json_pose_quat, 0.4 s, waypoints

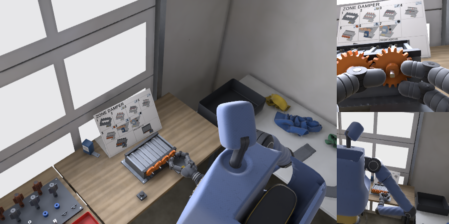R 534 -330 58, 100 -9 3, -8 -98 -16, 18, tips 0 -21 159, 15 20 161, -15 19 160. Base. Camera -164 689 1736, 42 -55 -72, -76 -64 5
{"arm": {"position": [0.534, -0.330, 0.058], "rotation": [0.025, -0.692, 0.085, -0.717], "gripper": 0.018, "thumb": [0.000, -0.021, 0.159], "index": [0.015, 0.020, 0.161], "middle": [-0.015, 0.019, 0.160]}, "base": [0.000, 0.000, 0.000]}

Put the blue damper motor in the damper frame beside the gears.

{"arm": {"position": [0.499, -0.326, 0.066], "thumb": [0.000, -0.021, 0.158], "index": [0.015, 0.019, 0.160]}}
